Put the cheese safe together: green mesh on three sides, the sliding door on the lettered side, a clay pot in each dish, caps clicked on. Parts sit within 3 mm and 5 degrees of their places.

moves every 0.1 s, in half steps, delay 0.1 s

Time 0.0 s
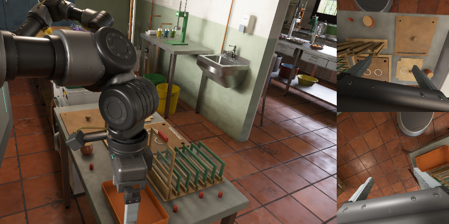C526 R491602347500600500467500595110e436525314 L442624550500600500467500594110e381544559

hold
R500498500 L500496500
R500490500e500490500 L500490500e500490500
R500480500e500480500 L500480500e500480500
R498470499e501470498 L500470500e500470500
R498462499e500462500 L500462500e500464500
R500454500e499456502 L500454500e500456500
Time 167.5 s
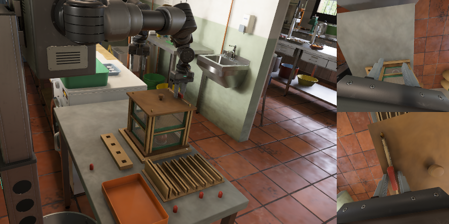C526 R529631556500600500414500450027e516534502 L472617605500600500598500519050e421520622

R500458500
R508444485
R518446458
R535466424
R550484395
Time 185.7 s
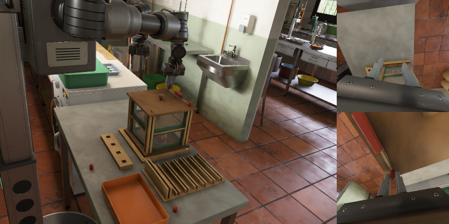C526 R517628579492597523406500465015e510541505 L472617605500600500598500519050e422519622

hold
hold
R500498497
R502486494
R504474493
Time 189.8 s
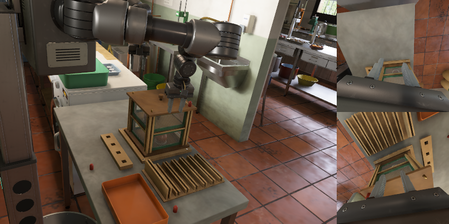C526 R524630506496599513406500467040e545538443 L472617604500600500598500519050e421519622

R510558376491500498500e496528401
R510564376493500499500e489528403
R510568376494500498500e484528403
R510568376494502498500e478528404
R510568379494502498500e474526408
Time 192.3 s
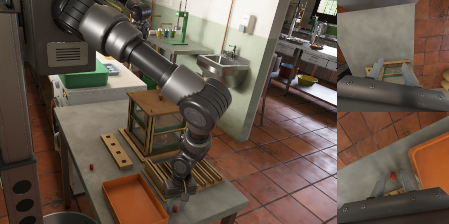C526 R531689430500600500406500467040e531566397 L472617605500600500598500519050e421519622

R500500500
hold
hold
hold
hold
R497468503
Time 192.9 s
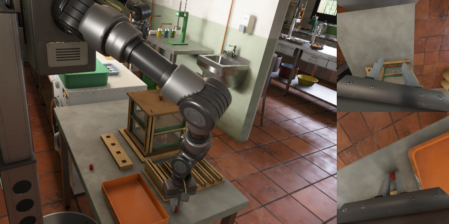C526 R531689430500600500406500467016e531566397 L472617605500600500598500519050e421519622

R495434512e510454482
R488402535
R477392557
R468392579
R464402593
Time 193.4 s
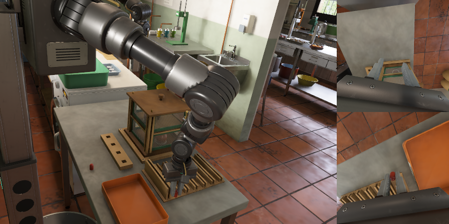C526 R528672436500600501406500467015e533556394 L472617604500600500598500519050e422519622

R460414603e538474584
R459418608e540474606
R458420609499498502500e536470619
R458420609
R456422608
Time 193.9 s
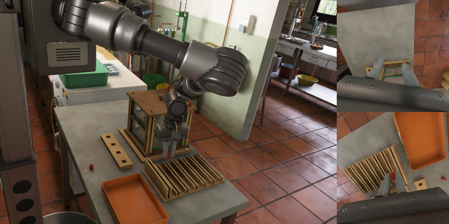C526 R518649461500600501406500467015e542548414 L472617605500600500598500519050e421519622

R456424608
R455422609500498500500e501430647
R456422611e491418644
R456428611e479430633
R456440608e467438620
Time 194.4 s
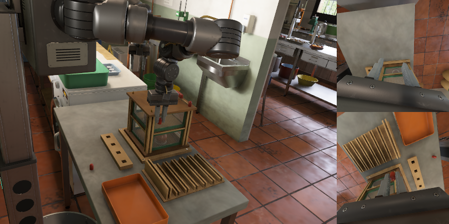C526 R507629489500600500406500466015e544534449 L472617605500600500598500519050e422519622

R463470587e464452602
R474498563e469482572
R487512533
R496516510
hold
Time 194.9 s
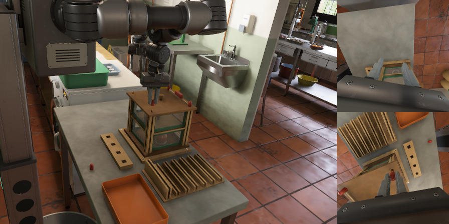C526 R498623510500600500406500466015e537525472 L472618605500600500598500519050e421520622

hold
hold
hold
hold
hold
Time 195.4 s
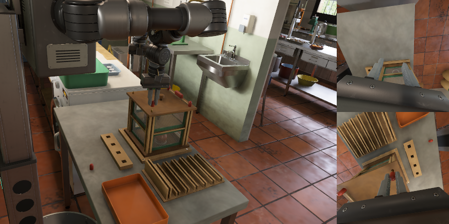C526 R499623510500600501406500466015e537526471 L472617605500600500598500519050e421519622

R500512500
R499522502
R499524502
R500518503
R499512502
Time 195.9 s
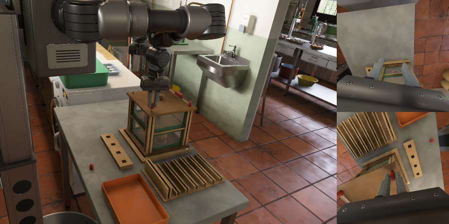C526 R499627510500600500406500466015e537529472 L472617605500600500598500519050e421519622

hold
hold
hold
R500504500
R500508500498498499510
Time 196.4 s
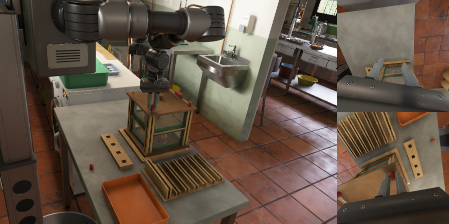C526 R499628510500600501406500466015e537530472 L472617605500600500598500519050e421519622

R500506500498498499509
R500502500500500500500
hold
R498498499
R500484497
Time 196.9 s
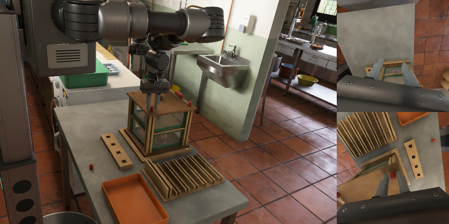C526 R499629510500600500406500465024e537531473 L472617605500600500598500519050e421519622

R501472498
R500472500
R500484500
R500494500
hold
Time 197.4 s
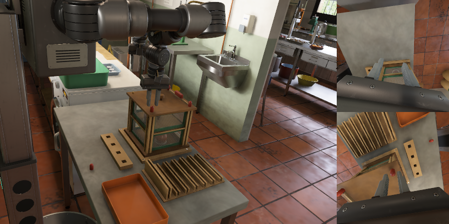C526 R499625510500600500406500465024e537527472 L472617605500600500598500519050e421519622

R500498500500500500476
hold
hold
hold
hold
hold
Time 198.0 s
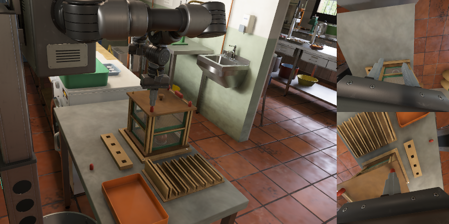C526 R499624510500600500406500465000e537527472 L472617605500600500598500519050e421519622

R500502500
R500508500
R500512500
R498516499
R500520497
R500520497
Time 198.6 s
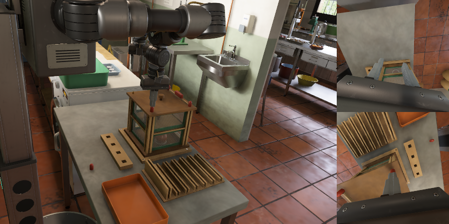C526 R499625510500600500406500465000e537528472 L472617605500600500598500519050e421519622

hold
hold
R497494497
R488472492
R460462476503500503500e496470502
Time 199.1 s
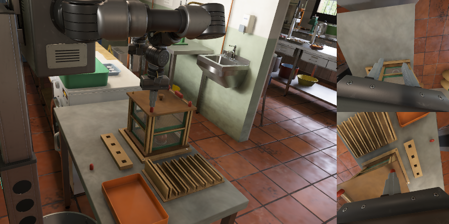C526 R498625510500600500406500465000e537528472 L472618605500600500598500519050e421520622

R428474455506500502540e490480515
R404512443509500502500
R401550443509500502500
R406580444509502505500
R412592449509502505500
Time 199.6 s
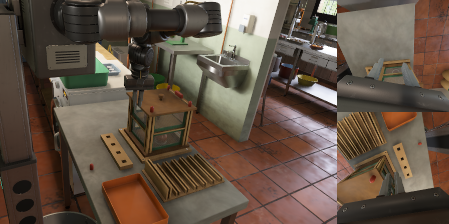C526 R480625499499600506406501465018e534531478 L472617604500600500598500519050e421520622

R416598450510500506500
R417600452512500505500
R417602452513500503500
R419602453511502502500
R428598458510502504500e460636425
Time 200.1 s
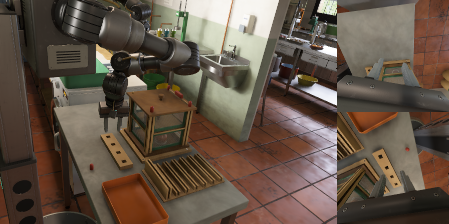C526 R459650487494599515406500466040e522567484 L472617605500600500598500519050e421520622

R434596463509500505500e476636357
R450588469506500502500e492616323
R469580475504500501500e496574340
R481564486506500500500e499542374
R494538498e499522419
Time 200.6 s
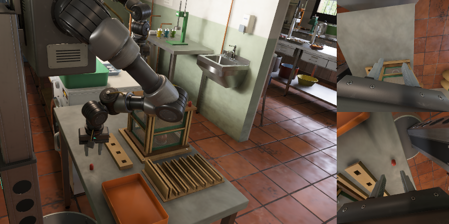C526 R443674477492598521406499467040e515598454 L472617605500600500598500519050e421519622

R500516506e501508456
hold
hold
hold
hold
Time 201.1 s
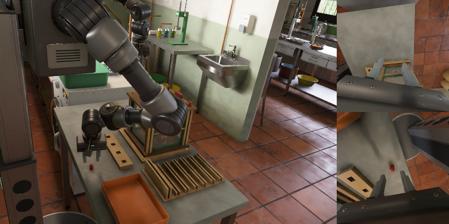C526 R442680477493597522406500467040e514601443 L472618605500600500598500519050e421519622

R500518500e496506483
R500538503502500501500e489514467
R502542504e486516461
R503534503502500501460e485516466
R502520501e490510478
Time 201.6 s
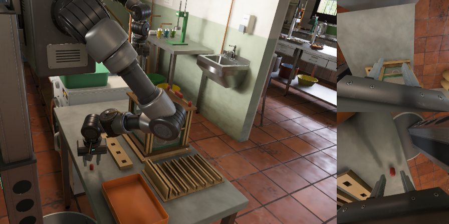C526 R442686477492597523406500467040e513603438 L472617605500600500598500519050e421519622

R500510500
hold
R500500500
L500500500
hold
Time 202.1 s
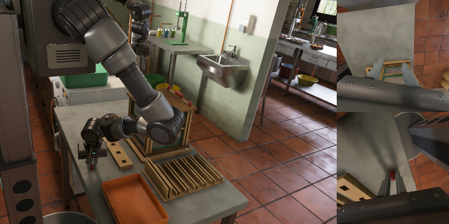C526 R443689478492597523406500467015e511604435 L472617605500600500598500519050e421519622

hold
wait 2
R502470507
R505440515e509490511
R512424535e517478563
R521422552e518466616
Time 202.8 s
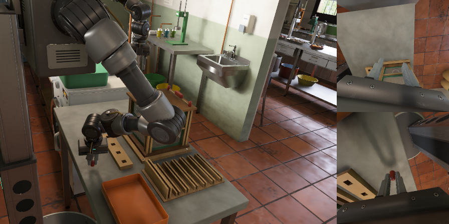C526 R443683479491597523406500467015e513603435 L472617605500600500598500519050e421519622

R530422569e516450649
R537418583e516426660
R540416594e521396662
R542414598497498497500e524378640
R542416598e524368612
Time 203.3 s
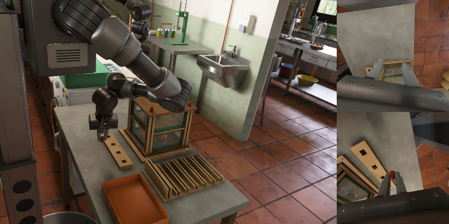C526 R450662497491597524406500467015e518588469 L472617605500600500598500519050e421519622

R540416597e521368585
R541416599e519384557
R539414601e515400537
R539416601500498500500e512412526
R541416599e507418522
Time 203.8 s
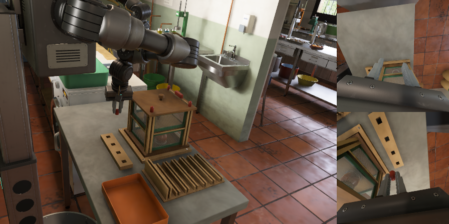C526 R461640522492597523406500466015e523557489 L472617605500600500598500519050e421519622

R541420599e500426521
R541426602e493432523
R537446594502500501500e491450519
R529480573
R519506546
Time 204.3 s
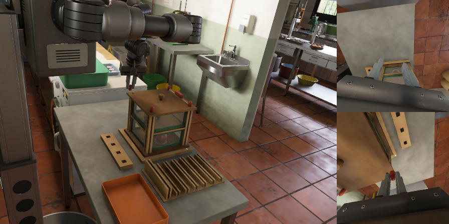C526 R471621548491597522406499465015e522539495 L472617605500600500598500519050e421519622

R508514521
R503512503501500498500
hold
hold
hold
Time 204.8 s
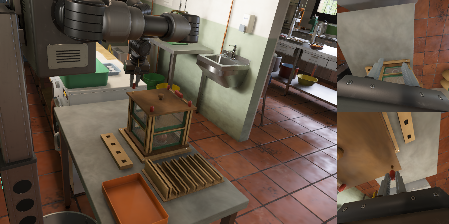C526 R474623554491597523406500465015e521540496 L472617605500600500598500519050e421519622

hold
hold
R500510500
R498520499
R497524500
R499520502
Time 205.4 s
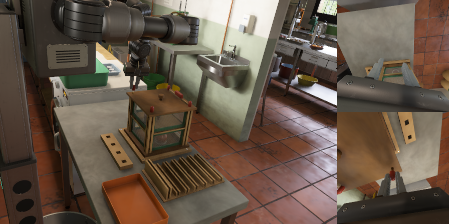C526 R473626554492597523406500465015e520541496 L472617605500600500598500519050e421519622

R500512500
hold
hold
R500504500
R500508500500500500510
R500506500500500500509
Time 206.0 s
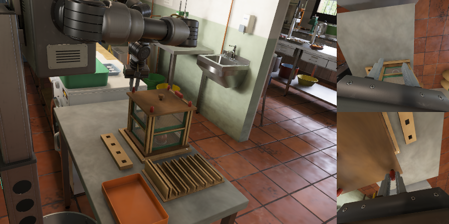C526 R473628554491597523406500465015e520544496 L472617605500600500598500519050e421519622

hold
hold
R500498497
R501486493
R502476491
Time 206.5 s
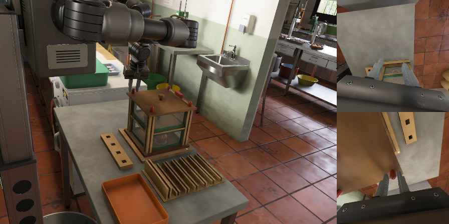C526 R473629554491597523406500465024e520544496 L472617605500600500598500519050e421519622

R502476494
R501484498
hold
hold
R498500499500498500476
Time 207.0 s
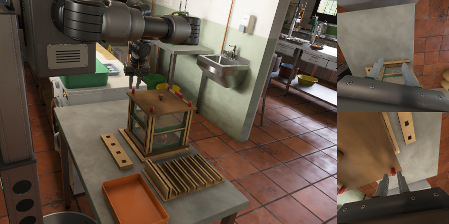C526 R474624553491597523406500465024e521541495 L472617605500600500598500519050e421519622

hold
R498500499500500500500
R500500500
hold
hold
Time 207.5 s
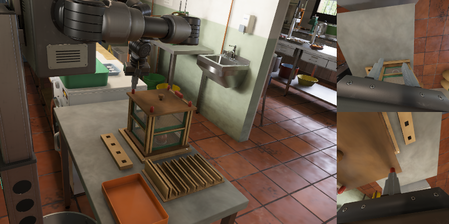C526 R474625553491597523406500465000e521541495 L472617605500600500598500519050e421519622

hold
R500506500
R500512500
R498518499
R500522497
R501522498
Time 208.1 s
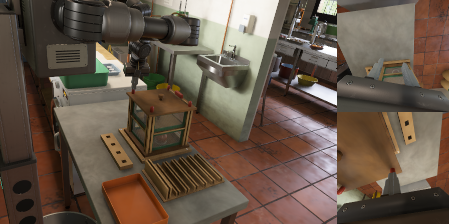C526 R474625553491597524406500465000e521542495 L472617604500600500598500519050e421519622

hold
hold
R500496494
R499470483
R492444451
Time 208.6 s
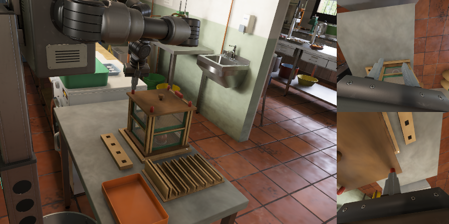C526 R474625552491597523406500465000e521542495 L472617604500600500598500519050e421520622

R488430410500500500540e532434467 Le499498502
R484430382500500500540e534422458 Le499500502
R482436375500500500540e524408463
R485454396497500500540e518424470
R492468430497500500527e510450479
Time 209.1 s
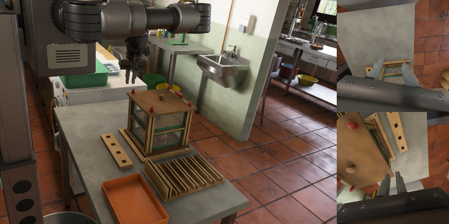C526 R471611534491597524406500465016e528526487 L472617605500600500598500519050e421520622

R496486465e504478490
R498494487
hold
hold
hold
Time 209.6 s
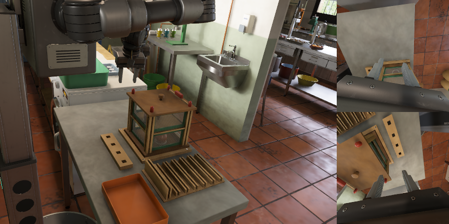C526 R469605521491597523406500465050e529519485 L472617605500600500598500519050e421520622

hold
hold
hold
hold
hold
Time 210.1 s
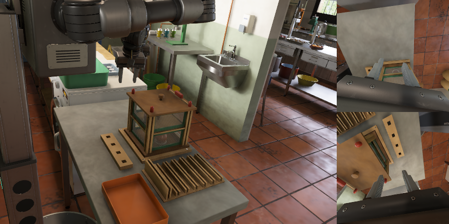C526 R469605521491597523406500465050e529519485 L472617605500600500598500519050e421520622

hold
hold
hold
hold
hold
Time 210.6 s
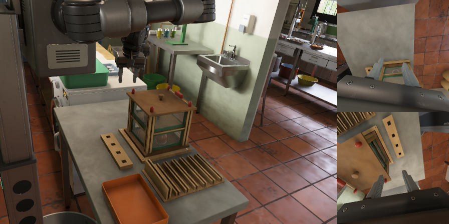C526 R469605521491597523406500465050e529519485 L472617605500600500598500519050e421520622

done
